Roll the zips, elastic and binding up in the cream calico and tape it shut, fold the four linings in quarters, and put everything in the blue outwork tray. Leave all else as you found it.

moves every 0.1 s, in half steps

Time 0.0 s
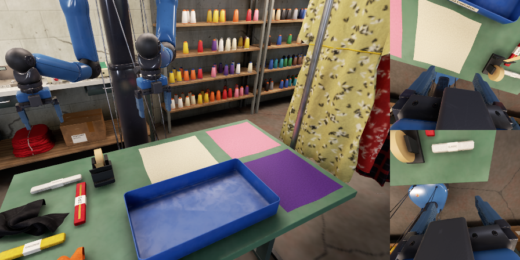C530 R360594427500600500416500445094e377560501 L463585430500600500416500445094e466545508

R500500500500500500497 L500500500500500500496
R503504495500492500500 L511502510500510500500
R509510485500478500494 L528506526500526500493
R512514479500470500500 L539510536500534500500
R513516477500468500494 L540510537500536500493
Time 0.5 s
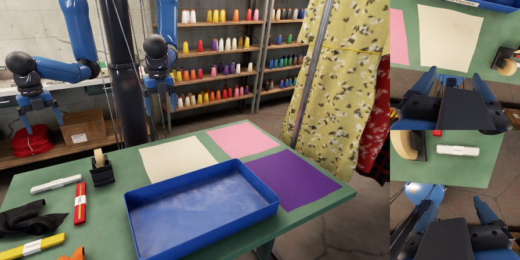C530 R362597423500600500427500432084e377560499 L469587436500600500407500463083e468548512

R513516477500468500500 L542510537500538500500
R513516477500470500497 L540510537500538500496
R513514477500470500500 L540510537500536500500
R511514476498468499497 L540510537500536500497
R513516477498468499500 L540510537501536498500
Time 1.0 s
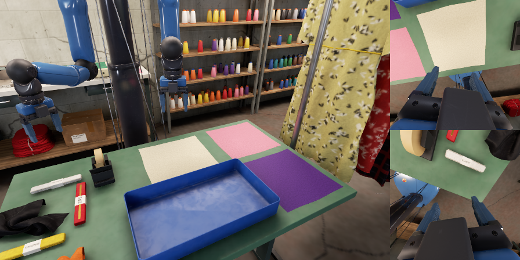C530 R365602417500600500450500413078e376560494 L481589446500600499400500497076e471552522

R513516477500468500497 L540510537501538498496
R513514477500470500500 L540510537500538500500
R513516477500470500497 L540510537500536500496
R513516477500468500500 L540510537501536498500
R511514476500468500497 L540510537501538498497
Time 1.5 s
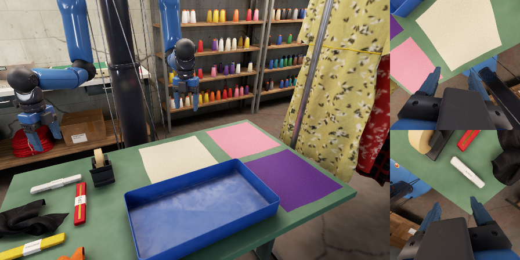C530 R369606410500600500479500402069e376559489 L492592456500600500406500533065e474555530

R511514476500470500500 L539510536500538500500
R513516477498470499496 L539508534500536500496
R513516477498468499500 L540510537500536500500
R513514477500468500497 L540510537500536500496
R513514477500470500500 L540510537501538498500
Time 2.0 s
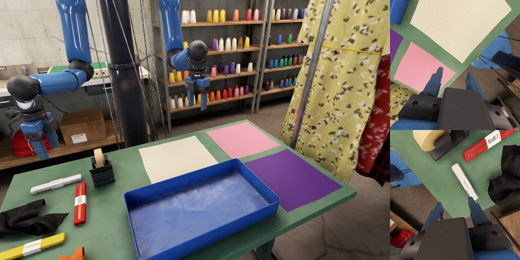C530 R373610404500600500509500400062e376559484 L503595466499600499423500564057e475557537

R512516479500470500497 L541510535501538498497
R511516476500468500500 L540510537500536500500
R511516476500468500497 L540508537500536500496
R513514477498470499500 L540508537501538498500
R513514477498470499500 L540510537501538498500
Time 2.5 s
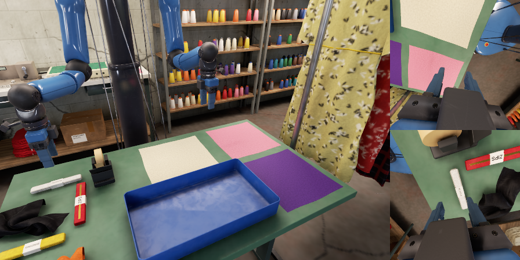C530 R376615397500600500538500407056e377557478 L514598476500600500450500587050e476558543

R509510485500478500500 L529508527500526500500
R503504493500490500500 L512502512500512500500
hold
hold
hold
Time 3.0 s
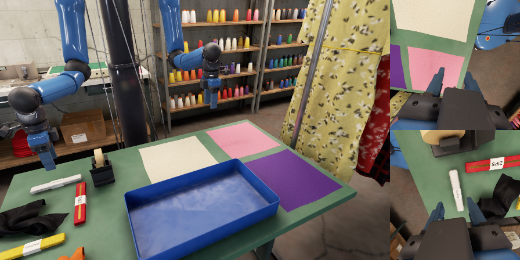C530 R377616396500600500545500411056e377557476 L517598478500600500458500591050e476558544

L500500500
hold
R501500503 L501500503 B501500499
R502500505 L499500506 B502499499
R504500506 L499500513500498500500 B504499498
R503500508500498500500 L499500517 B506498497
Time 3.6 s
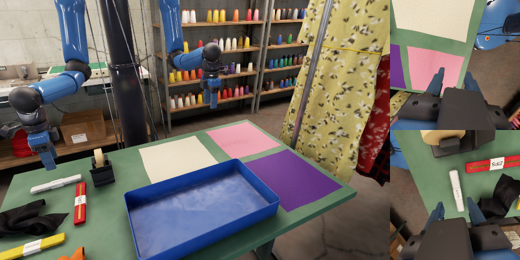C530 R377616396500600500544500410056e377557476 L517598479500600500458500591050e475559544

R504500511 L500500520500498500500 B507498496
R505500513500498500500 L501500522 B508498495
R506500516500498500500 L499500526500498500500 B510498494
R507498519500496500500 L499500532500496500500 B511497493
R509498519 L500500535 B512496493
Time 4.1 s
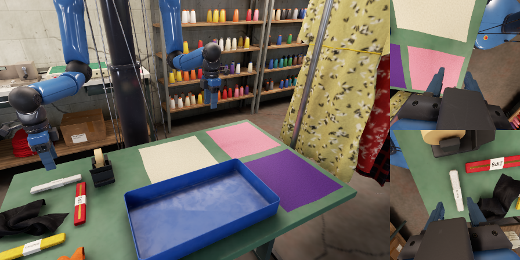C530 R377616396500600500545500411056e378558476 L517599479500600499457501591050e474559543

R508500521500498500500 L499500537502498501500 B513496493
R508502523500496500500 L498498536502496501500 B514496492
R507500525 L498500540 B514496492
R509500525500498500500 L498500542500498500500 B514496491
R508500527500496500500 L499500545500496500500 B515496491
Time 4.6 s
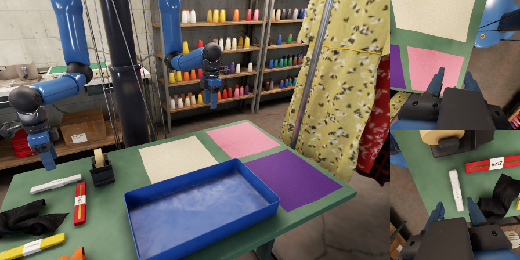C530 R377616396500600500544500410056e378559476 L517598479499600500458500591050e472560541

R508500529500496500500 L499500545501496498500 B516495491
R509498525500496500500 L498500544501496498500 B516495491
R510500525 L497500542500496500500 B515495491
R508500524500496500500 L499500542 B515496491
R507500526 L499500542500496500500 B515496491
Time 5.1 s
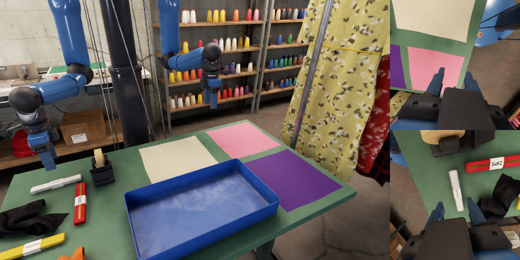C530 R377616396500600500545500410056e379560476 L517598478500600500458500591050e468559538

R508498526500496500500 L500498542 B515496491
R510500525 L499500540502498501500 B514496492
R509500522500498500500 L498500535502496501500 B513496493
R506500519500498500500 L498500531 B511497493
R505500516500496500500 L498500531500498500500 B510497494
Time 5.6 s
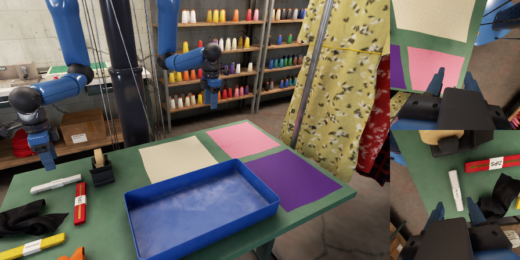C530 R377616395500600500544500410056e379560476 L517598478500600500458500591050e463558534

R505500518 L499498529 B510497494
R505498516 L500500525500498500500 B509497495
R505500512 L500500519 B507498496
R503500509500498500500 L500500515501498498500 B505499497
R502500507 L498500512 B504499498
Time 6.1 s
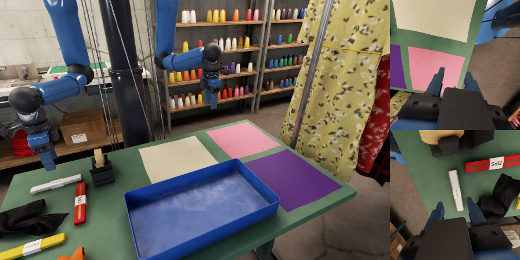C530 R377616395500600500544500410056e379560476 L517599478500600500458500591050e460557531

R501498504 L500500508 B503499499
L501498504
R499500502
hold
hold
hold
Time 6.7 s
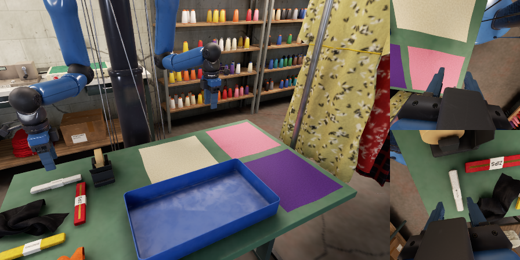C530 R377616396500600500544500410056e379560476 L517598478500600500458500591050e460557531

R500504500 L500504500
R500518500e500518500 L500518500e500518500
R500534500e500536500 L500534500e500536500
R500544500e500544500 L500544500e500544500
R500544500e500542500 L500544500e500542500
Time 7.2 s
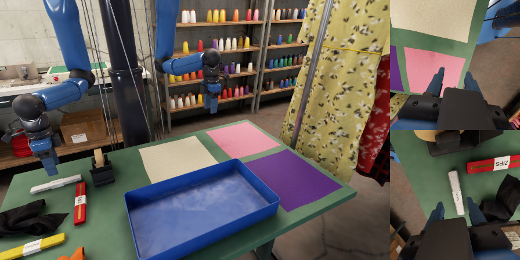C530 R377623396500600500544500410056e379566476 L517605478500600500458500591050e459563531

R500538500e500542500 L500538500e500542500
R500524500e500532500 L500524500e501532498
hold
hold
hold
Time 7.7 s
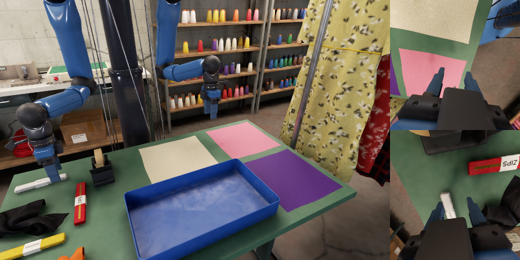C530 R377629395500600500544500410056e379572476 L517611478500600500458500591050e460569531

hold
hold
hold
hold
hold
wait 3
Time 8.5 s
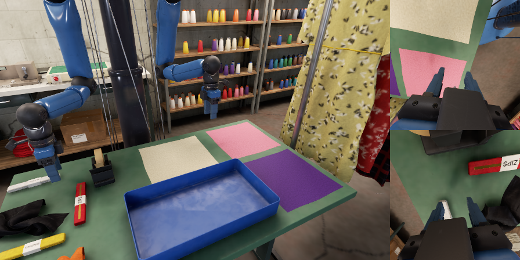C530 R377629396500600500544500410056e379572476 L517611478500600500458500591050e460569531

R471500499
R444502499
R437504500
R444506499
R450508499500498500500
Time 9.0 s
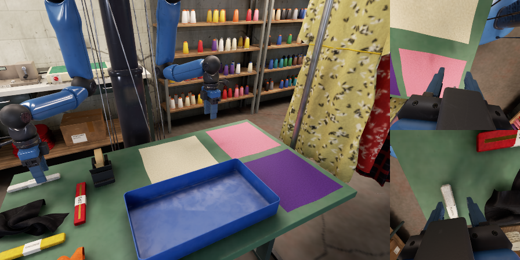C530 R363630395500600500545500410056e380572474 L517611478500600500458500591050e460569531

R458508500
R471508499
R481510500
R489510501
R496512501
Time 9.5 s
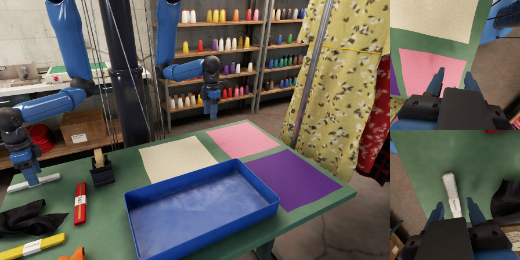C530 R357632395500600500545500411056e380572472 L517611478500600500458500591050e460569531

R498516499
R498516499
R498518501
R499520502
hold
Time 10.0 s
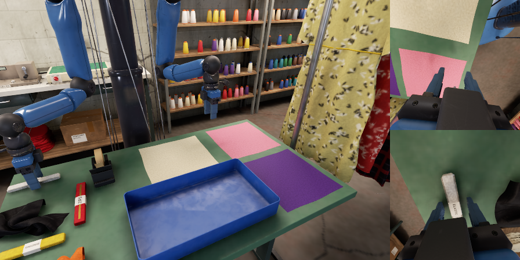C530 R356637395500600500545500411056e380572472 L517611478500600500458500591050e460569531

hold
R500500500
hold
R500500500502500501497
hold
hold
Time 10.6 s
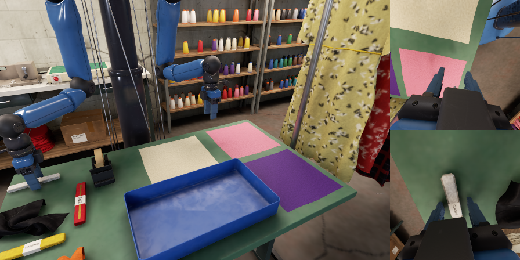C530 R356638395500600501545501411056e380572471 L517611478500600500458500591050e460569531

hold
R500500500498500499497
R500500500498500499497
R500498500500500500500
R500498500500500500497
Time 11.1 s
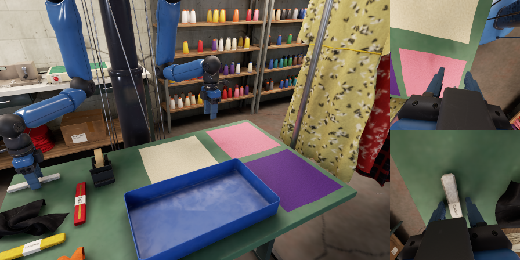C530 R356637395500600500545500411047e380572472 L517611478500600500458500591050e460569531

hold
R500500500500500500497
R500500500
R500500500500500500497
hold
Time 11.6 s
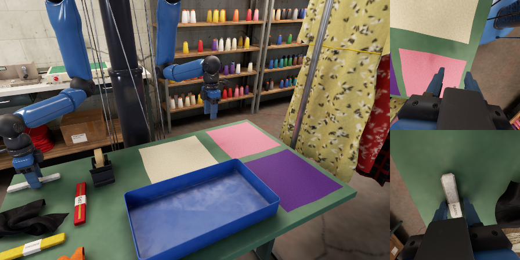C530 R357638395500600500545500411041e380572472 L517611478500600500458500591050e460569531

R500500500500500500497
hold
R500500500500500500497
hold
R500498500500500500497
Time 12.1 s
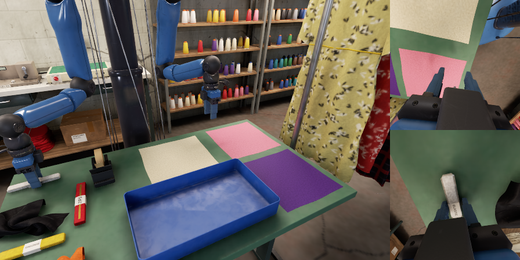C530 R357638395500600500545500411032e380572472 L517611478500600500458500591050e460569531

hold
R500500500500500500497
hold
R500500500500500500497
hold
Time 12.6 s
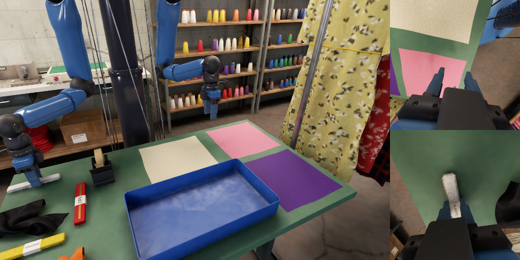C530 R357638395500600500545500411026e380572472 L517611478500600500458500591050e460569531

R500500500500500500497
hold
R500500500500500500497
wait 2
R501474504500500500497
R504450507
R509444511
R512448514
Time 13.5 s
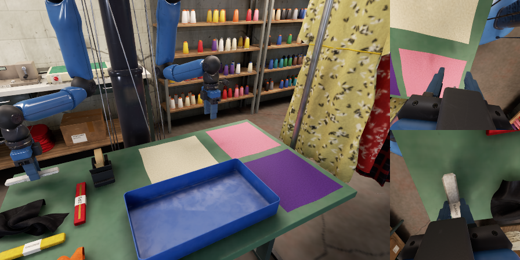C530 R357629397500600500545500411025e381572474 L517611478500600500458500591050e460569531

R516454517
R518460518
R522464523
R530468530
R541470538
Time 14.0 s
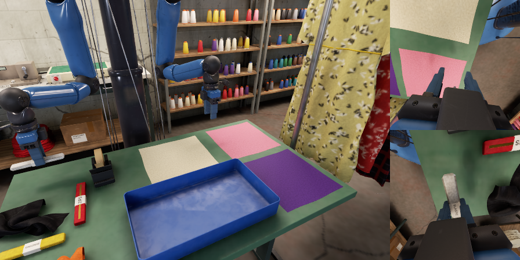C530 R363618403500600500545500411025e382572480 L517611478500600500458500591050e460569531

R543474538
R528484523500502500500
hold
hold
hold
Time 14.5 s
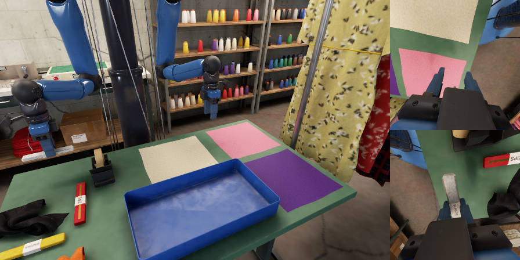C530 R370614408500600500544500410025e382571486 L517611478500600500458500591050e460569531

R500500500
hold
hold
hold
R524486503
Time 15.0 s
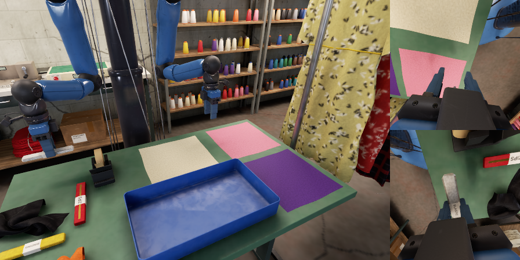C530 R370614408500600500544500410025e382571486 L517611478500600500458500591050e460569531

R548474506501500498500
R560472510
R563474513
R566480516
R568488519
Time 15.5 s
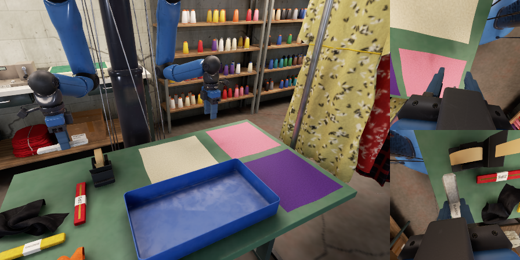C530 R385608411500600500544500410025e377570488 L517611478500600500458500591050e460569531

R572494524501502498500
R577498528
R582500532
R586500535
R589500536500502500500
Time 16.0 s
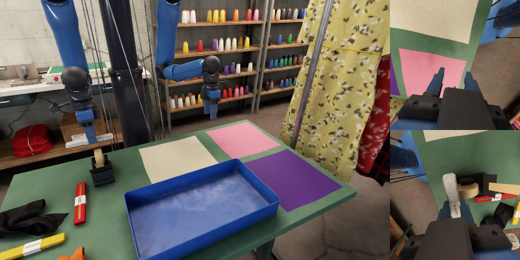C530 R407607419500600500544500410025e370570486 L517611478500600500458500591050e460569531

R589500536
R586500535
R585500530
R584502526502502499500
R583506521
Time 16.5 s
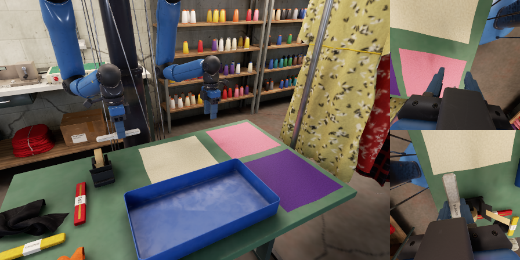C530 R431607428499600500542500409025e371572476 L517611478500600500458500591050e460569531

R586512518501500498500
R590518515
R591524511
R589528509
R584532505
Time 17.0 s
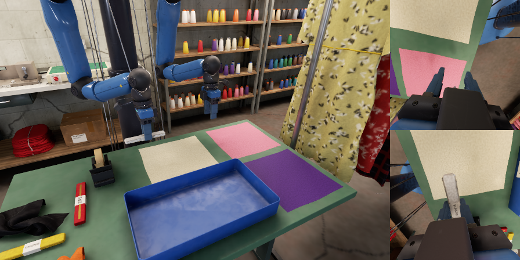C530 R455613432500600500542500409025e385572466 L517611478500600500458500591050e460569531

R580534504
R572532503
R564532503
R552532501
R541530502
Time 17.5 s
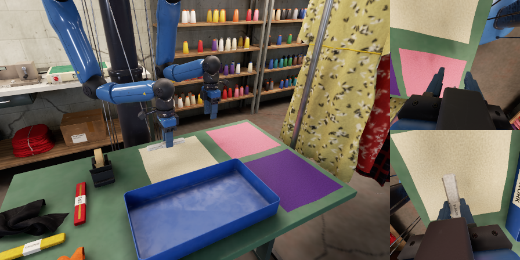C530 R473622433500600500542500409025e399570462 L517611478500600500458500591050e460569531

R529528501
R523526501
R518526503
R516526503
R510526501
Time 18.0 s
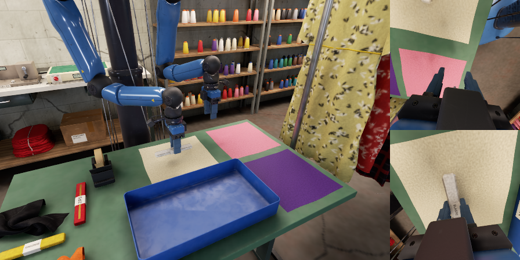C530 R480630434500600500542500409025e404568460 L517611478500600500458500591050e460569531

R506522500
R504518501
R502516501
R500514500
R500512500
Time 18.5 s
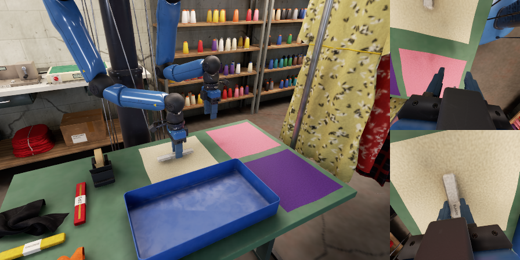C530 R481635434500600500542500409025e406568460 L517611478500600500458500591050e460569531

hold
hold
R498500499
R498500499
hold
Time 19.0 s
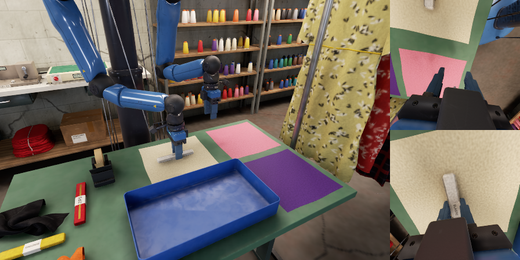C530 R481636434500600500542500409025e406568460 L517611478500600500458500591050e460569531

hold
R500500500500500500518
hold
hold
hold
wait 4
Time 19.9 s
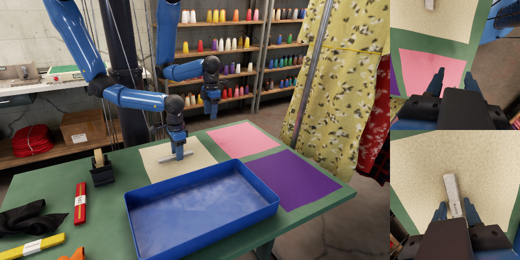C530 R481637434500600500542500409043e406568460 L517611478500600500458500591050e460569531

R499476498
R497454495
R495450490
R491454487500502500500
R489456480500514500500
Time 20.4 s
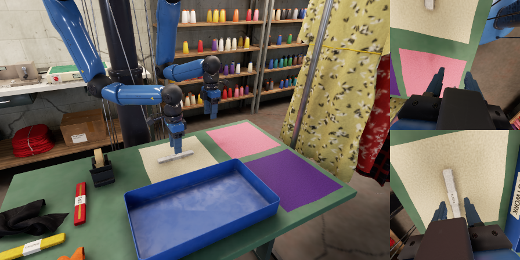C530 R479625431501600500541500409043e404568460 L517611478500600500458500591050e460569531

R485458473500528500500
R478460462500534500500
R473460452500534500500
R467462444501534502500
R463462436501534502500
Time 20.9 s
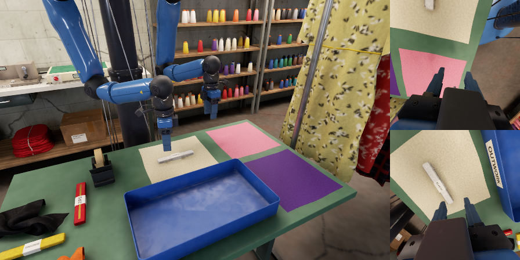C530 R472614418500600501510501400043e403568457 L517611478500600500458500591050e460569531

R460464433500534500500
R456468432498534499500
R452474431499534502500
R452478433499534502500
R450484439500534500500
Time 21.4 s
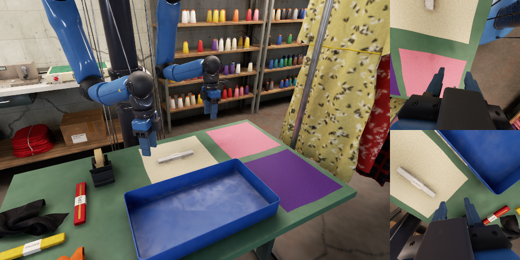C530 R459607400501600501477501403043e401568451 L517611478500600500458500591050e460569531

R448490444500534500500
R445496448499534502500
R441500448499536502500
R435500447500536500500
R431500445498536499500
